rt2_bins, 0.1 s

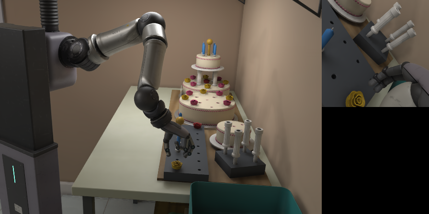R -2 -602 89, 0 0 -100, 60 -80 0, 37, tips 12 15 104, 20 64 105, 5 64 105, -8 34 55. Base. Camera -799 -1044 547, 80 51 -32, 54 -84 3

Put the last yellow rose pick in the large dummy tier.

0 128 128 123 128 128 128 139 128 128 128 128 128 128 128 128 128 128 128 128 128 128 128
